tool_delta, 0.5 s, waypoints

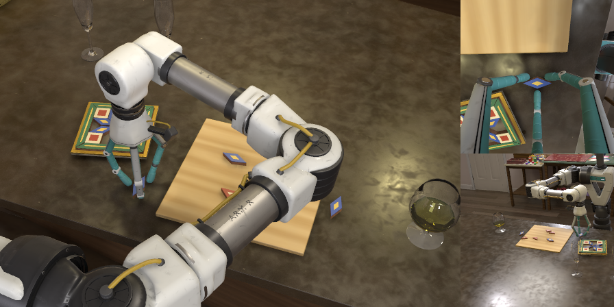R -184 982 865, 0 100 0, -76 0 -64, 36, tips 0 -24 200, 21 12 200, -21 12 200. Base. Camera 1820, 0 72 70, 100 0 0

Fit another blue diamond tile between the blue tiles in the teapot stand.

R500500501500500500491t500505500i495498500m505497500 B500500500
